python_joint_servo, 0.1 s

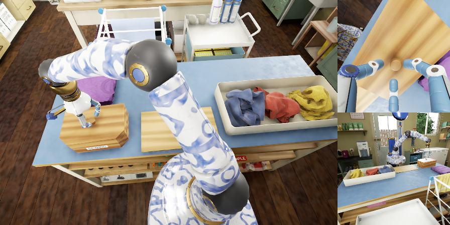R joints -34 42 30 81 -21 62 58, 388 433 152, 0 2 -100, 99 16 1, 44, tips 0 -30 146, 26 15 146, -26 15 147. Torso joints 525. Base. Camera 10 145 736, 54 -5 -84, -10 -100 0
arm.servo_j([-0.585, 0.725, 0.527, 1.408, -0.375, 1.088, 1.007])
arm.gripper.move(0.044)
arm.move_thumb(0.000, -0.030, 0.146)
arm.move_index(0.026, 0.015, 0.146)
arm.move_middle(-0.026, 0.015, 0.147)
torso.move(0.525)
base.move(0.000, 0.000, 0.000)

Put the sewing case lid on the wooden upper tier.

arm.servo_j([-0.558, 0.650, 0.628, 1.442, -0.394, 1.162, 0.720])
arm.move_middle(-0.027, 0.015, 0.146)
